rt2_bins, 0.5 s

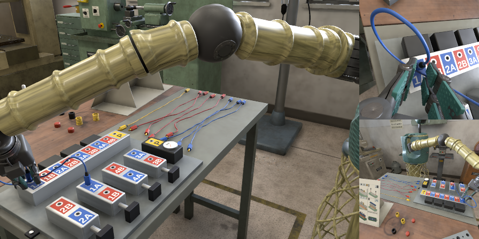R 926 -585 89, -26 -45 -85, -96 23 18, 20. Camera 1036 171 548, -57 -71 -42, -77 63 -1

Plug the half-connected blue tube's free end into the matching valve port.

0 126 128 130 160 96 138 208
